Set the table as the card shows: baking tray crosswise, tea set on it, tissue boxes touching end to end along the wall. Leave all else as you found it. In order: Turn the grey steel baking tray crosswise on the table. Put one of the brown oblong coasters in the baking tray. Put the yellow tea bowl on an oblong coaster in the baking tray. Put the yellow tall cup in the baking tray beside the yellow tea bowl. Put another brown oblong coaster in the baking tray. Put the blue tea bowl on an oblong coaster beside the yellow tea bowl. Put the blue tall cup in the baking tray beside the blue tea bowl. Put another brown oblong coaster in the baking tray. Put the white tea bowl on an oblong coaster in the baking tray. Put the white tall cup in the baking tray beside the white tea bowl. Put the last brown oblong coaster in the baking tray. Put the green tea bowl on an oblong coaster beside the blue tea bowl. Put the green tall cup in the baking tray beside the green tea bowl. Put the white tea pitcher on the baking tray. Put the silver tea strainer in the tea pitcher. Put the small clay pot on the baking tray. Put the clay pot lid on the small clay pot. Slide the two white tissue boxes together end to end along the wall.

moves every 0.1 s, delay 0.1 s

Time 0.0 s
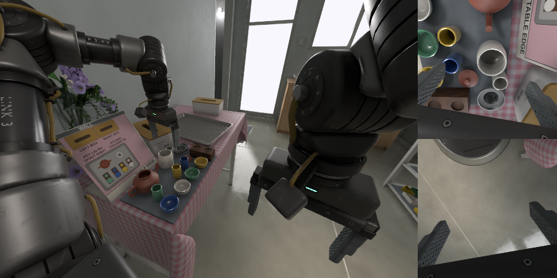C530 R533564286500600500419500559110e584485245 L460575375500600500419500559110e416495330 E536530

hold
R500499500 L500499500
R500496500e500496500 L500496500e500496500
R500491500e500491500 L500491500e500491500
R500486500e500486500 L500486500e500486500
R500482499e500482501 L500482499e500482500
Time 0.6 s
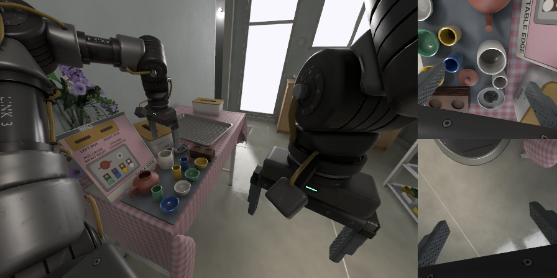C530 R533564286500600500419500559110e583485245 L460574375500600500419500559110e416495330 E536530

R500479499e500479500 L500478499e500479500
R500475500e499477499 L500474500e501476499
R500473500e499476497 L500473500e502476498
R500475500e499477498 L500475500e501477499
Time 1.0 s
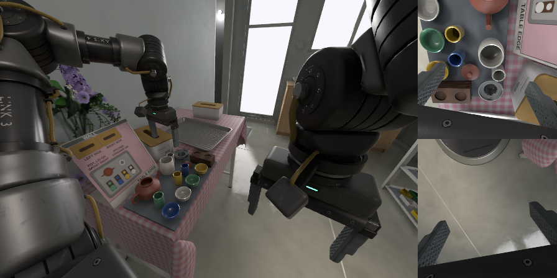C530 R533563286500600500419500559110e583485245 L460574374500600500419500559110e416495329 E536530

R500478499e500478500 L500478500e500478500
R500479500e500479501 L500480500e500479501
R500479500e500478500 L500479500e500479500
R500478500e500478499 L500478499e500478500
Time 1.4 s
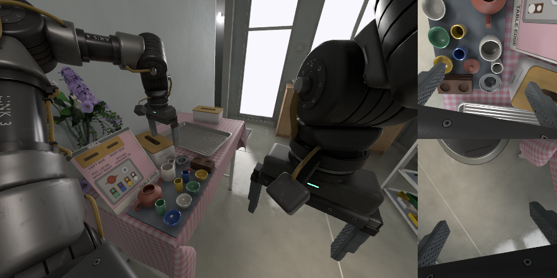C530 R533562286500600500419500559110e583484244 L460573375500600500419500559110e416495329 E536530

R501478499e500478500 L501478499e500478500
R501477499e500478500 L501477499e500478500
R500479500e500479500 L500478500e500479500
R500480500e500479500 L500479500e500479500
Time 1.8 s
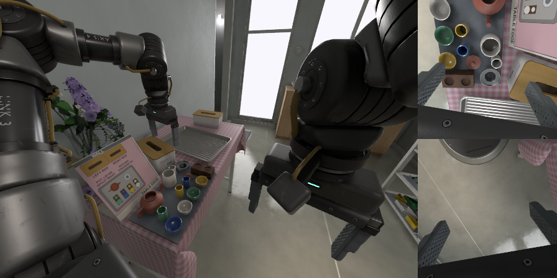C530 R533562286500600500419500559110e583484244 L460573374500600500419500559110e416495329 E536530

R500480500e500479501 L500481500e500479501
R500478500e500478501 L500478500e500478500
R500478500e500478501 L500478500e500478500
R500478500e500478500 L500477500e500478500
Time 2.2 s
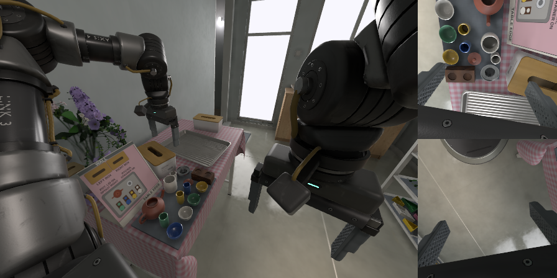C530 R533562286500600500419500559110e583484244 L460573374500600500419500559110e416495329 E536530

R500477500e500478499 L500477500e500478500
R500478500e500478500 L500478500e500478500
R500478499e500478500 L500479500e500478500
R500479499e500478500 L500479499e500478500
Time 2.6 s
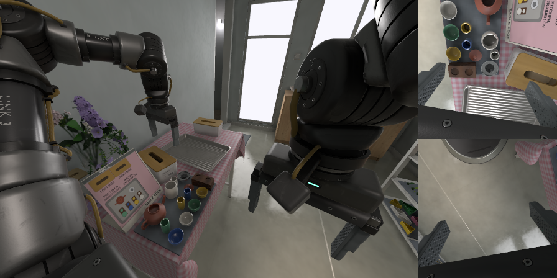C530 R533562286500600500419500559110e583484244 L460573375500600500419500559110e416495329 E536530

R500479500e500478500 L500478499e500479500
R500478500e500478500 L500477500e500478500
R500477500e500478500 L500477500e500478500
R500478500e500478500 L500478500e500478500
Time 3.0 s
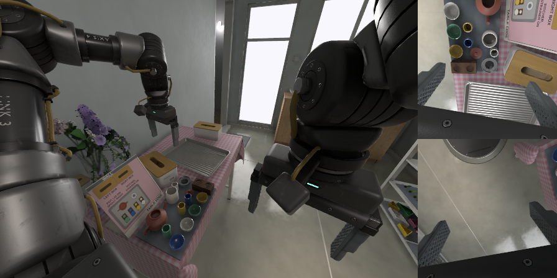C530 R533562286500600500419500559110e583484244 L460573375500600500419500559110e416495329 E536530

R500478500e501478500 L500479500e500478500
R500477499e500478500 L500478500e500478500
R500479499e501479500 L500479499e500479500
R501482500e501480502 L501481499e499480501
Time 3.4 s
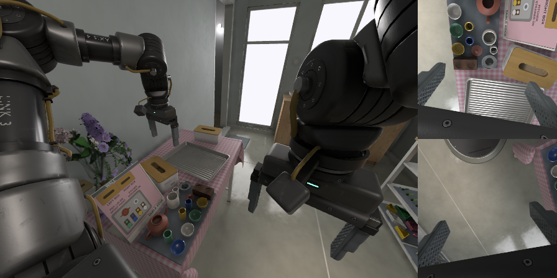C530 R533562286500600500419500559110e583484244 L460573375500600500419500559110e416495329 E536530

R501486500e502482504 L501485500e498482503
R500491500e501488503 L500491500e499488502
R500495500 L500495500e500495501
L500498500e500499500
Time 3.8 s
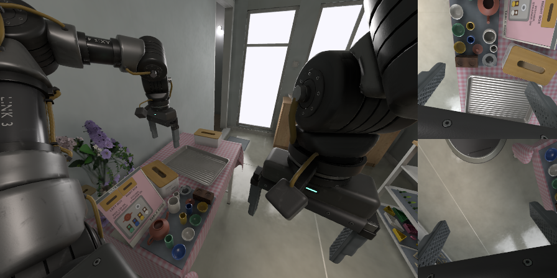C530 R533564286500600500419500559110e584485245 L460575375500600500419500559110e416496330 E536530

hold
hold
hold
R509503496500504500460
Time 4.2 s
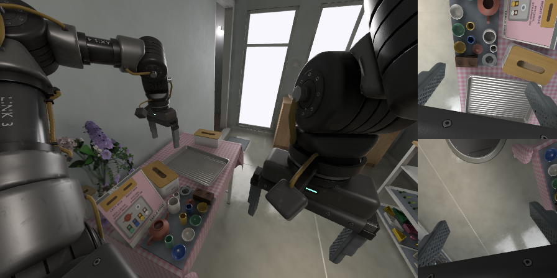C530 R533564286500600500419500559110e584485245 L460575375500600500419500559110e416496330 E536530

R519507492500508500460
R533511486500513500460
R543514482500516500460
R549516480500518500460
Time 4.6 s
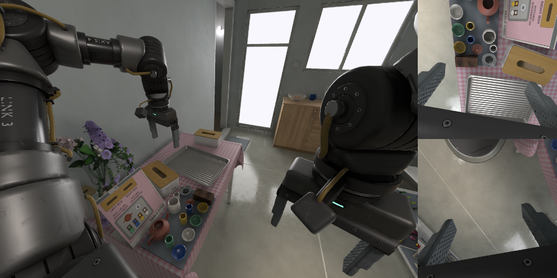C530 R542567282500600500427500569083e591487243 L460575374500600500419500559110e416496330 E536530

R549517479500519500500
R547516480500519500500
R547516480500519500500e538514473 L499500500
R548516480499519500500e535514470
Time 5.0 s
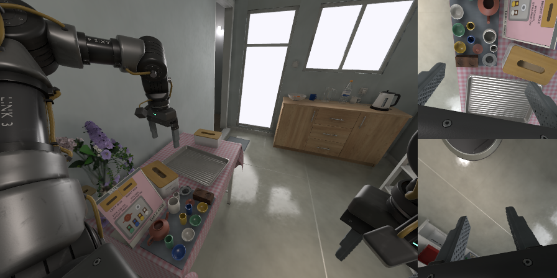C530 R562574274499600500448499586050e609493235 L460575375500600500419500559110e416496330 E536530

R547516480500519500500
R547517480500519499500
R548517479500519499500e525510464
R548517479499519499500e522509462
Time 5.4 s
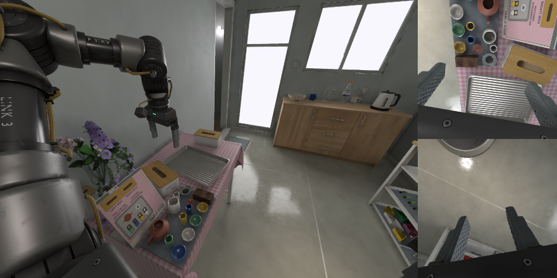C530 R581581266500600500473500596050e624499223 L460575375500600500419500559110e416496330 E536530

R548516480500519500500e518509461
R547516480500519500500e516511463
R547516480500519499500e517515464
R547516480500519499500e517520468
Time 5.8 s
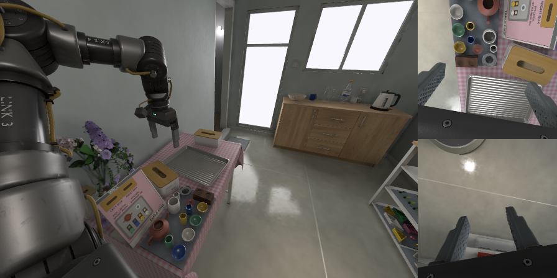C530 R601588257499600500500500600050e632504206 L460575375500600500419500559110e416496330 E536530

R548516481500519499500e517522468
R548516481500519499500e511515469
R548516480500518499500e508514470
R548516480500519499500e508517472
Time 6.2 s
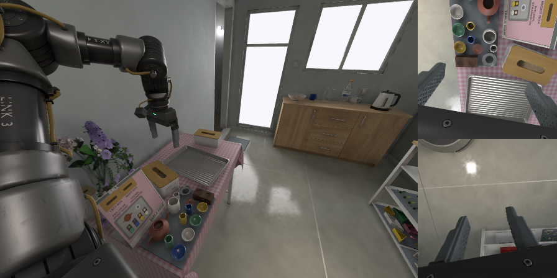C530 R621595249499600500527500596050e638512193 L460575375500600500419500559110e416496330 E536530

R546516481500518499500
R539513485500515499500
R528509489500511499500
R514504495
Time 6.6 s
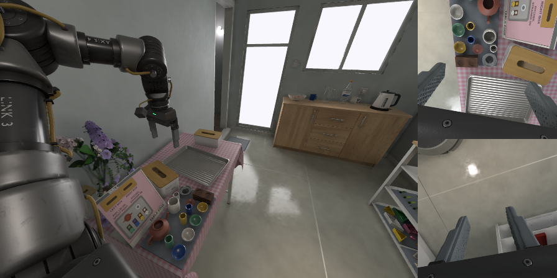C530 R637601242499600500548500588050e642520183 L460574375500600500419500559110e416496330 E536530

hold
R500499501
R500499501500500500500
hold
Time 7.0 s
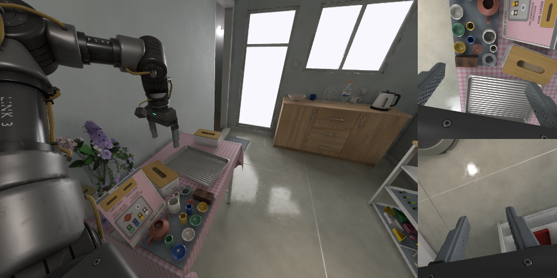C530 R640602241500600500551500586050e643521181 L460575375500600500419500559110e416495330 E536530

hold
E492505
E468518
E435537
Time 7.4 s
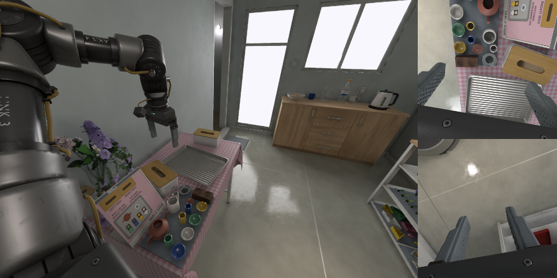C531 R640602243500600500550500587050e643521183 L458574374500600500418500557110e414495329 E535530

E406553
E391562
E395560
E419547
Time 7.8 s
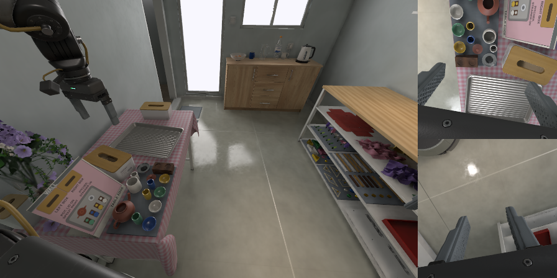C543 R624597296500600500514500599050e649516242 L406570349500600500403500522110e383491290 E513543

E452527
hold
hold
hold
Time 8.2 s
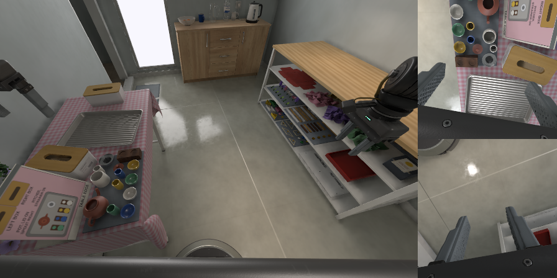C550 R606595323500600500492500600050e643514275 L382567327500600500400500500110e372488265 E500550

hold
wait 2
B501500497
B505500487
B512500471
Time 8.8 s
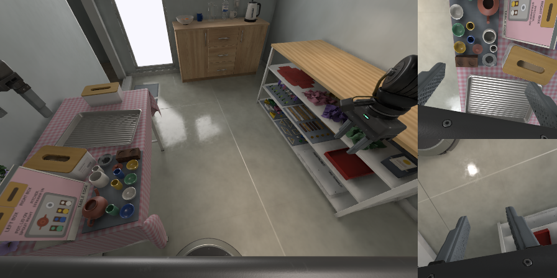C550 R606594323500600500491500600050e643514276 L382567326500600500400500500110e372488264 E500550

R502501501 L502500503 B519499455
R503502502 B525499442
B528498436
R502501500 L502500501 B530498432
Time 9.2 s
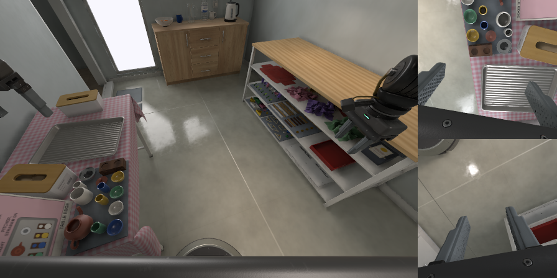C550 R606594323500600500491500600050e643514276 L382567326500600500400500500110e372488264 E500550

R501500498500501500500 B529498432
R500499498 B526498439
B522499448
R499499499 B517499462
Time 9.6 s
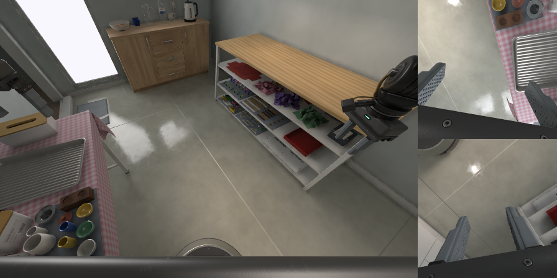C550 R606595323500600500492500600050e643514275 L382567326500600500400500500110e372488264 E500550

B510500478
R498499499 L498499497 B504500493
R498498499 L497499496 B504500502
B509500506
